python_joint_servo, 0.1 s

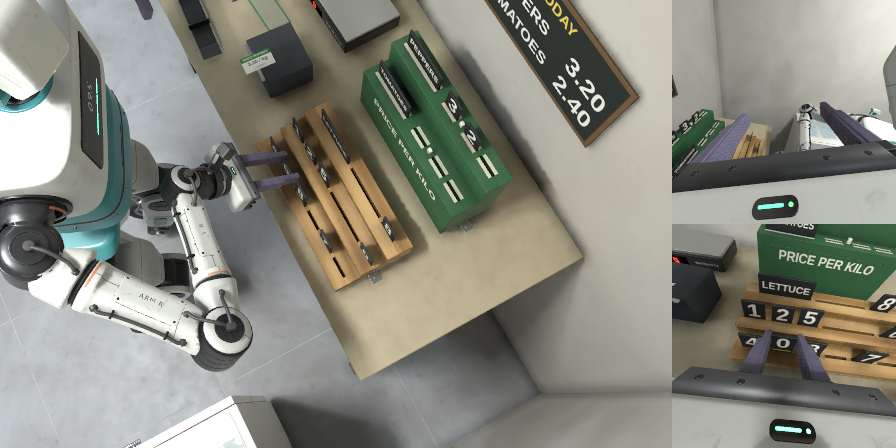R joints 70 32 -109 131 4 -79 -86, 435 -28 71, 74 28 -61, 36 -93 0, 44. L joints 62 56 -9 132 -66 63 28, 336 80 516, 30 -93 -20, -87 -36 35, 128. Torso joints 387. Base. Camera 460 -500 1312, 5 26 -96, 99 -13 2
right.servo_j([1.217, 0.558, -1.900, 2.286, 0.071, -1.384, -1.505])
right.gripper.move(0.044)
left.servo_j([1.086, 0.978, -0.158, 2.311, -1.159, 1.094, 0.483])
left.gripper.move(0.128)
torso.move(0.387)
base.move(0.000, 0.000, 0.000)

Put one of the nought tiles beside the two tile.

right.servo_j([1.282, 0.567, -1.840, 2.345, 0.176, -1.422, -1.537])
right.gripper.move(0.033)
